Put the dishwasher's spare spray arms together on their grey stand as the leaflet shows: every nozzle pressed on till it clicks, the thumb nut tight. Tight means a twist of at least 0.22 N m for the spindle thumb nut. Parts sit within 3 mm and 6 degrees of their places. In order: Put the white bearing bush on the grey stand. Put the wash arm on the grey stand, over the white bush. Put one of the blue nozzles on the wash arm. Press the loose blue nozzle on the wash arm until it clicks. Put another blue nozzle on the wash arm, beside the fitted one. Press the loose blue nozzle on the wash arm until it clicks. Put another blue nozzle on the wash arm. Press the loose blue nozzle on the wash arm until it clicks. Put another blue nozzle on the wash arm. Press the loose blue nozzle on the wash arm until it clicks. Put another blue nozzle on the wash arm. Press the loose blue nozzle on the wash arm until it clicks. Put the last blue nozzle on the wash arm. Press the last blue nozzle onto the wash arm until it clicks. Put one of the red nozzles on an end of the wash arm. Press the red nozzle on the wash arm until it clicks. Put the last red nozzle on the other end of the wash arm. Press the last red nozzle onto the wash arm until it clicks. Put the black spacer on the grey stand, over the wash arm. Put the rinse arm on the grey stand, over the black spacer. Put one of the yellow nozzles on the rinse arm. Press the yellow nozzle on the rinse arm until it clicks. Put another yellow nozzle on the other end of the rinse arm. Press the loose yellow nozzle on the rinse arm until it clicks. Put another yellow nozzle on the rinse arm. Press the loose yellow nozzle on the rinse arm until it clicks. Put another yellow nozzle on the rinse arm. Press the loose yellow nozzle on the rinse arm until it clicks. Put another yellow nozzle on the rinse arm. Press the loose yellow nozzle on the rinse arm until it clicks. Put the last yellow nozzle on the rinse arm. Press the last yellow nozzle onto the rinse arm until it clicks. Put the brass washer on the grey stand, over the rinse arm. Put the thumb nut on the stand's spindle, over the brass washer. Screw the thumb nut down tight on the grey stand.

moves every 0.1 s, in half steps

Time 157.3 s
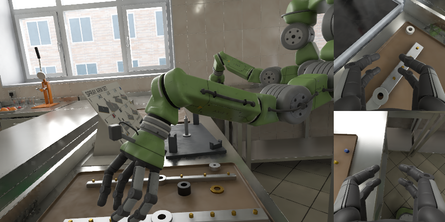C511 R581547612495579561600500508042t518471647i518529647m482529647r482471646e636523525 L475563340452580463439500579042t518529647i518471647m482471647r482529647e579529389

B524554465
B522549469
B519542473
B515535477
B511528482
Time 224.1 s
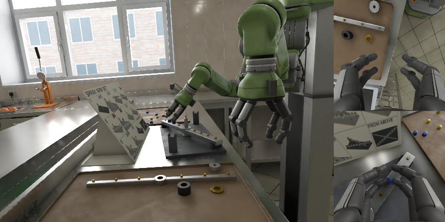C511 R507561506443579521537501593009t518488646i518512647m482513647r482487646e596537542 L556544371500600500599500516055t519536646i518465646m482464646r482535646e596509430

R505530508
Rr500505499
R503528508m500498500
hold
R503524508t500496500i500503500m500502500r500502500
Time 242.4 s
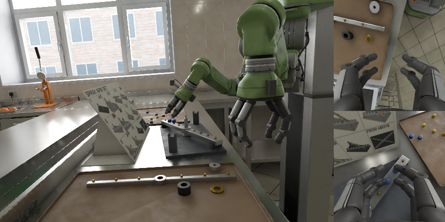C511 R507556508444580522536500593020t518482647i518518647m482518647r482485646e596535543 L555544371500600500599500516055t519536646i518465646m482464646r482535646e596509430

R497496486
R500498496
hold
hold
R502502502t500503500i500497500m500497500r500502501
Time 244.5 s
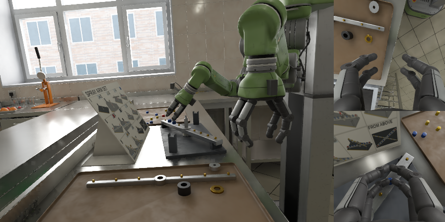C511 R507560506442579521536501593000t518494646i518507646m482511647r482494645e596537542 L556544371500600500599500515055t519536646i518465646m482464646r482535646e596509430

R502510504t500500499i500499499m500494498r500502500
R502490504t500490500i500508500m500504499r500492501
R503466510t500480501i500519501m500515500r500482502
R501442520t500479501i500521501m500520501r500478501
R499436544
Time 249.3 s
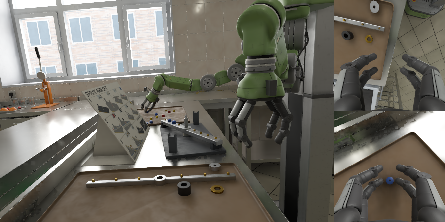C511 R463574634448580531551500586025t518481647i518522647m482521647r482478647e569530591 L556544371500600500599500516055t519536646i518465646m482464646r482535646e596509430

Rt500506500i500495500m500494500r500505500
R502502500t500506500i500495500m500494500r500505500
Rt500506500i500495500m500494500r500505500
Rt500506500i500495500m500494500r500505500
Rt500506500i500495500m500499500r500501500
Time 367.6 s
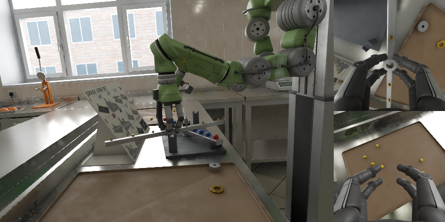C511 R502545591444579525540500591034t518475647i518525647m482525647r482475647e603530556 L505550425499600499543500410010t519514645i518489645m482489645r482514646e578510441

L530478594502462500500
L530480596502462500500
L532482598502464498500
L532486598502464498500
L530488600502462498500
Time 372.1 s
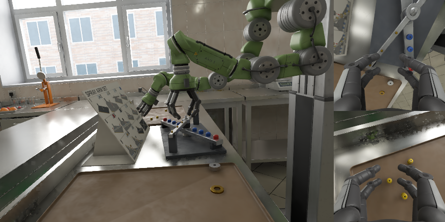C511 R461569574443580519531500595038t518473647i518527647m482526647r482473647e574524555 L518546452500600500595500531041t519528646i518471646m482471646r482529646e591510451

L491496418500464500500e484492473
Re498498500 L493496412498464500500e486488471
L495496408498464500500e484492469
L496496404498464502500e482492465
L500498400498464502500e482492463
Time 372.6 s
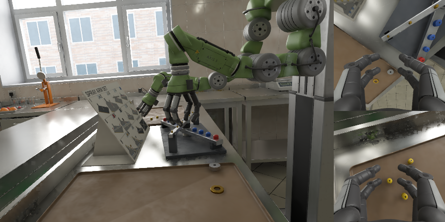C511 R461569574443580519531500595038t518473647i518527647m482526647r482473647e574524555 L516545425500600501576499564041t519528646i518471646m482471646r482529646e587507442

L502498398498466500500e480492459
L504500396500468500500e479494457
L508498395498472502500e485494455
L514498397498474502500
L520498401498476500500
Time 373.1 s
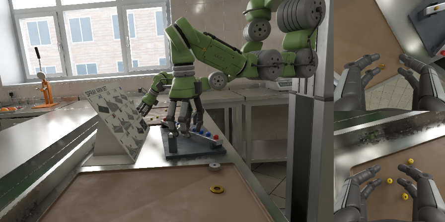C511 R461569574443580519531500595038t518473647i518527647m482526647r482473647e574525555 L517545396500600501554499584041t519528646i518471646m482471646r482529646e583505430

L528498400498478500500
L543498405498482500500
L557498417498486500500
L573496438498490502500
R502498502 L580494461498494502500
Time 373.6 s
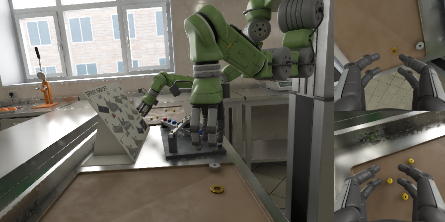C511 R461569574443580519531500595038t518473647i518527647m482526647r482473647e574525555 L529545372500600501540499592041t519528646i518471646m482471646r482529646e587505420

L573494486
L558494501
L532496504500500498500
L510498503
hold
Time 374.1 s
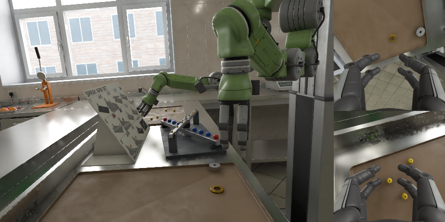C511 R461569574443580519531500595038t518473647i518527647m482526647r482473647e574525555 L542544370499600500539500592041t519528646i518471646m482471646r482529646e594506422

hold
hold
hold
L504498504
L504500504
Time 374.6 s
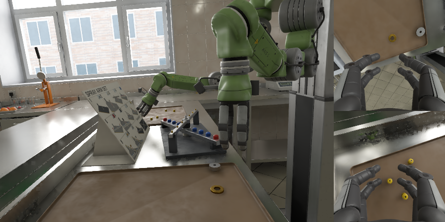C511 R461569574443580519531500595038t518473647i518527647m482526647r482473647e574525555 L542544370500600500539500592041t519528646i518471646m482471646r482529646e594506422

hold
hold
hold
R502508502t500505500i500494500m500494500r500506500
R502518502
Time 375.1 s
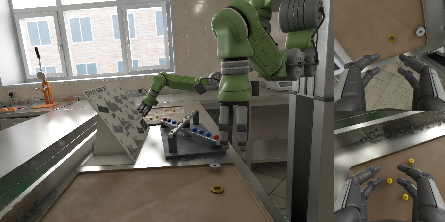C511 R461570574443580519531500595037t518474647i518526647m482526647r482474647e574525555 L542545370500600500539500592041t519528646i518471646m482471646r482529646e594506422

R502520502t500505500m500494500
R502518502t500505500i500494500m500494500r500506500
R502514502t500505500i500494500m500494500r500506500
R502508502t500505500i500494500m500494500r500506500
Rt500505500i500494500m500494500r500506500
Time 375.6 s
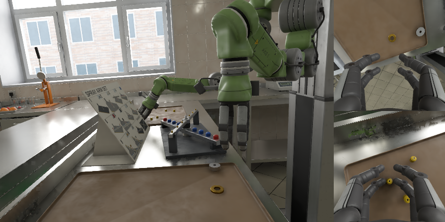C511 R461574574443580519531500595017t518483647i518516647m482516647r482484647e574526555 L542545370500600500539500592041t519528646i518471646m482471646r482529646e594506422

Rt500505500i500494500m500494500r500506500
Rt500505500i500494500m500494500r500506500
Rt500505500i500494500m500499500r500501500
Rt500505500i500494500m500499499r500501499
Rt500505500i500494500
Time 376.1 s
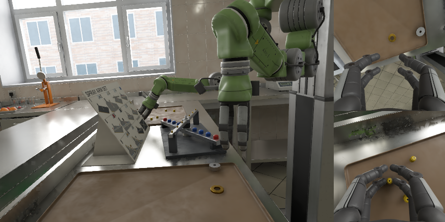C511 R461574574443580519531500595001t518491647i518508647m482514647r482486647e574526555 L542545370500600500539500592041t519528646i518471646m482471646r482529646e594506422

Rt500505500
Rt500501500i500498499m500497499r500503499
Rt500503498i500493496m500491497r500508497
Rt500507495i500488493m500486494r500514494
R502498500t500511494i500484491m500481492r500519492
R506476494t500504498i500494497m500491497r500509497
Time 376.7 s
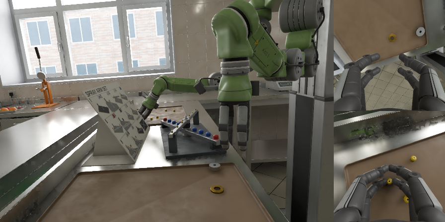C511 R461574574443580519531500595000t518493646i518505646m482513646r482487646e574526555 L542545370500600500539500592041t519528646i518471646m482471646r482529646e594506422

R511450483500498500500t500501500i500497499m500494499r500506499
R522434463500496500500m500494498r500506498
R531432442500494500500t500501499i500497499r500506498
R536438426500492500500
R537446416500488500500
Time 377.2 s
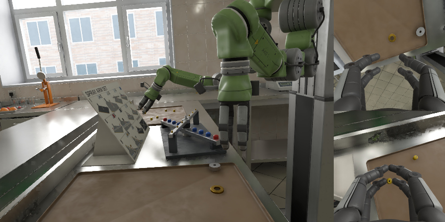C511 R467559562441579517527500596000t518492646i518505646m482513647r482486647e579526551 L542545370500600500539500592041t519528646i518471646m482471646r482529646e594506422

R537456410500486500500e524494473 Le498502500
R537464408498486498500
R537468406498484498500
R537474404500484498500
R536476402500482500500
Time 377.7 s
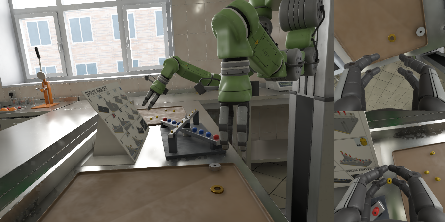C511 R477549536440580508513500599000t518492646i518505646m482513647r482486647e586526543 L542545370500600500539500592041t519528646i518471646m482471646r482529646e594506422

R536480402500482500500
R536482402498482500500t500503500i500496499
R534486402498480498500
R534488402500480498500t500503499i500496498
R534490402500480500500i500496498
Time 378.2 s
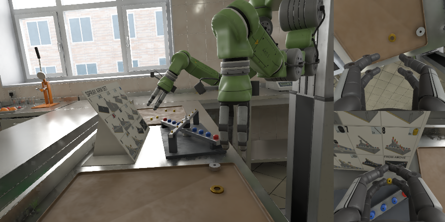C511 R486545508440580498496499600000t518492647i518505646m482513647r482486647e590525536 L542545370500600500539500592041t519528646i518471646m482471646r482529646e594506422

R536492402498480500500
R536494402498480500500
R534496402498480500500
R534498402498480500500t500502499i500497498
R535498404500480500500
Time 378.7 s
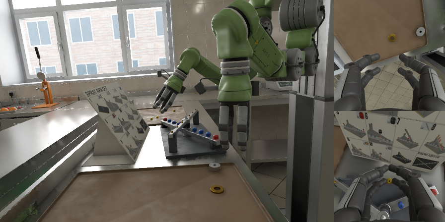C511 R495544480441580486477500597000t518492646i518505646m482513647r482486647e592524528 L542545370500600500539500592041t519528646i518471646m482471646r482529646e594506422

R534500402500480500500
R536502402498480500500
R537504404498482500500
R535504408498486500500
R531506414498488500500
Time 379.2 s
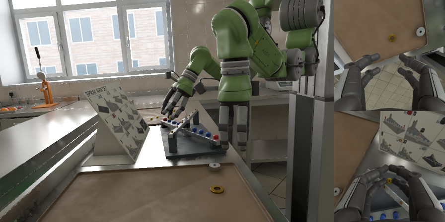C511 R504545452444580477462500592000t518492646i518505646m482513647r482486647e592521517 L542545370500600500539500592041t519528646i518471646m482471646r482529646e594506422

R528506430498490500500
R523506449
R512504473
Rt500503499i500496499
hold
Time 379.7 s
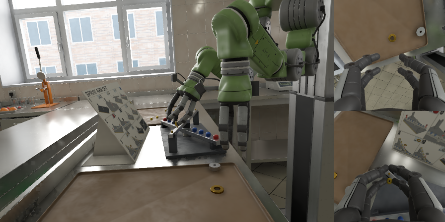C511 R509547440445580475458500591000t518492646i518505646m482513647r482486647e592520512 L542545370500600500539500592041t519528646i518471646m482471646r482529646e594506422

hold
R502498502
Rt500502499
R500498500
R490502495
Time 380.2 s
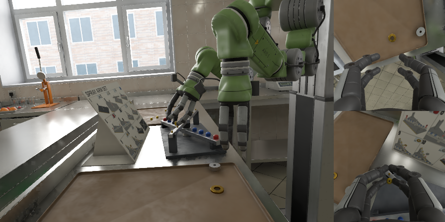C511 R508547440445579474458500591000t518492646i518505646m482513647r482486647e592520512 L542545370500600500539500592041t519528646i518471646m482471646r482529646e594506422

R479506489
R479510491
R486510495
R494510498
R500508502
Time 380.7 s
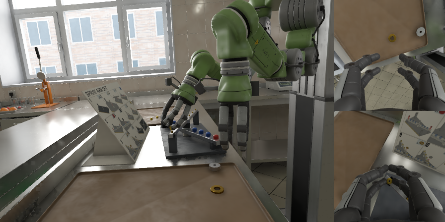C511 R504550437445580474458500591000t518492646i518505646m482513647r482486647e589518509 L542545370500600500539500592041t519528646i518471646m482471646r482529646e594506422

R502506502
R502506502
R502504502
Ri500497498
hold
hold
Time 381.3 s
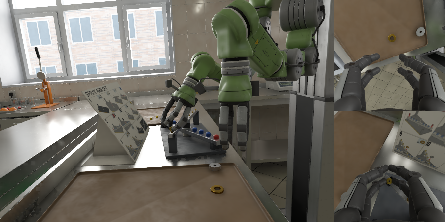C511 R504551438445579474458500591000t518492646i518505646m482513647r482486647e589518510 L542545370500600500539500592041t519528646i518471646m482471646r482529646e594506422

Rm500503499r500497499
Ri500496498
hold
Ri500496499m500504500r500496500
Rm500505501r500495501
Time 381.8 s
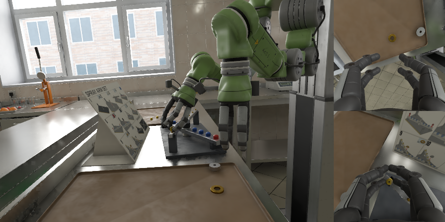C511 R504551437445580474458500591000t518492646i518505646m482516646r482483646e589519510 L542545370500600500539500592041t519528646i518471646m482471646r482529646e594506422

Rm500505501r500495501
Rr500496500
Rr500497500
hold
hold
R502478502
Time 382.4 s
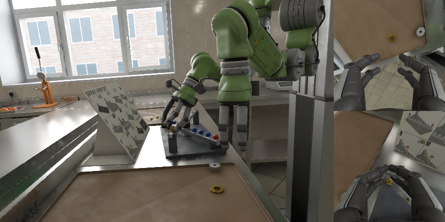C511 R504551438445580474458500591000t518492646i518505646m482521647r482477647e589519510 L542545370500600500539500592041t519528646i518471646m482471646r482529646e594506422

R502460502
R502468502
hold
hold
hold
R504500502t500504501i500499501m500495500r500505500
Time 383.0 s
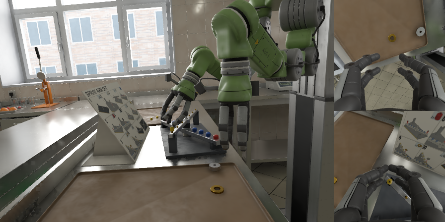C511 R504546437445580474458500591000t518492646i518505646m482521647r482477647e588517509 L542545370500600500539500592041t519528646i518471646m482471646r482529646e594506422

hold
R504500502t500504500m500494500r500505500
Rm500494500r500505500
R502500502m500494500r500505500
R502502502m500494500r500505500
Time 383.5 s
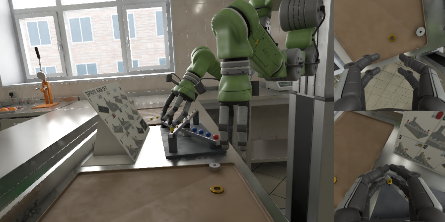C511 R504546437445580474458500591000t518494647i518507648m482513647r482484647e589517509 L542545370500600500539500592041t519528646i518471646m482471646r482529646e594506422

Rm500494500r500505500
Rm500494500r500505500
R502500504m500494500r500505500
R502502504r500505500
R502506502r500505500
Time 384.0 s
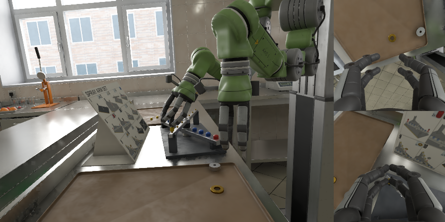C511 R504547438445579474458500591000t518494647i518507648m482505647r482491647e589517509 L542545370500600500539500592041t519528646i518471646m482471646r482529646e594506422

R502512502i500496498m500498499r500501499
R502516502t500505497i500491496m500493497r500505497
R504520502t500505498i500493497m500494498r500504498
R504526502t500506498i500491497m500494498r500506498
R504530504i500492497
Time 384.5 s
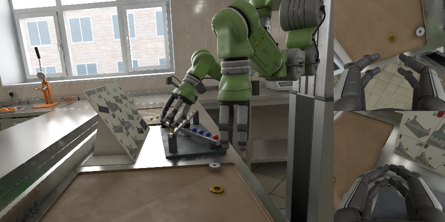C511 R503549437444579474458500591000t518494647i518506648m482504646r482491647e589518509 L542545371500600500539500592041t519528646i518471646m482471646r482529646e594506422

R506534504
R506538504t500504498i500494497m500496499r500505498
hold
hold
R508534504t500504497i500493496m500493497
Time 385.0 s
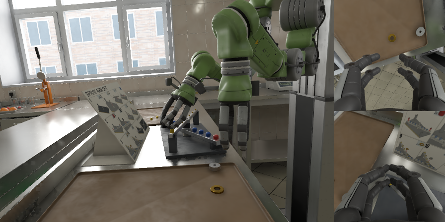C511 R503550437444578473458501591000t518494647i518506647m482507648r482495644e589518509 L542545371500600500539500592041t519528646i518471646m482471646r482529646e594506422

Ri500493497
hold
Rt500504498
R508524508t500503499i500495498m500492497r500499502
R508504508t500495500i500504499m500501498r500492503
R509484510t500483500i500516500m500513499r500482503
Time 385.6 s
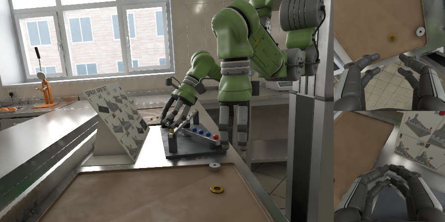C511 R503550437445579474458500591000t518493647i518506647m482508648r482495644e589518509 L542545370500600500539500592041t519528646i518471646m482471646r482529646e594506422

R507464520502504498500t500478500i500523500m500519499r500477503
R502452538500510500500m500518500
R500466570500520500500t500492500i500511500
R498482596500528500500
R494492609500530500500r500499500
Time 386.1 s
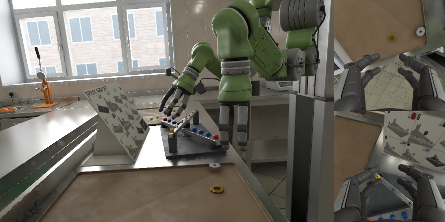C511 R503542452442579481470501596040t518472647i518528647m482527647r482473647e591519515 L542545370500600500539500592041t519528646i518471646m482471646r482529646e594506422

R492498611502530500500
R492502613502530500500t500501500
R494504613502530500500i500499500
R494504611502528500500
R494506613502528500500
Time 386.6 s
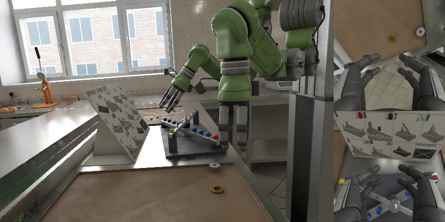C511 R501542482439579497496501600039t518473647i518528647m482527647r482472647e595524526 L542545370500600500539500592041t519528646i518471646m482471646r482529646e594506422

R495508615502526500500
R494508613500526500500 L502498502
R494508613502526500500
R494510613502524500500
R494510613502522500500
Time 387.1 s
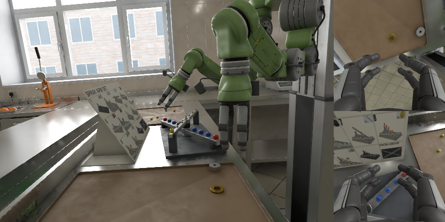C511 R499545512440580511519500598039t518473647i518527647m482527647r482472647e599528537 L542545370500600500539500592041t519528646i518471646m482471646r482529646e594506422

R496510610500522500500
R496512610500522500500
R496512612502522500500
R494512611502520500500
R496514610502518500500
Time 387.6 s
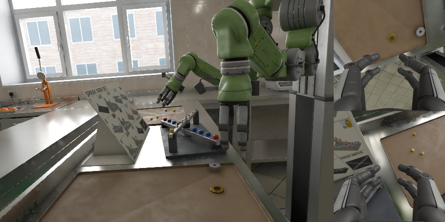C511 R498547540444580522536501593039t518473647i518527647m482527647r482472647e601530544 L542545370500600500539500592041t519528646i518471646m482471646r482529646e594506422

R496514610502518500500
R496514610500518500500
R496514610500518500500
R496516610502516500500
R496516610502514502500
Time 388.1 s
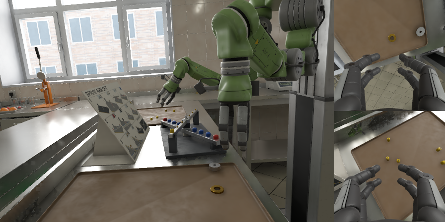C511 R496552573449580531552500585039t518473647i518527647m482527647r482472647e600531551 L542545370500600500539500592041t519528646i518471646m482471646r482529646e594506422

R498518608500514502500
R498518608500514500500
R498518610502512500500
R496518610502512502500
R498522608502510500500
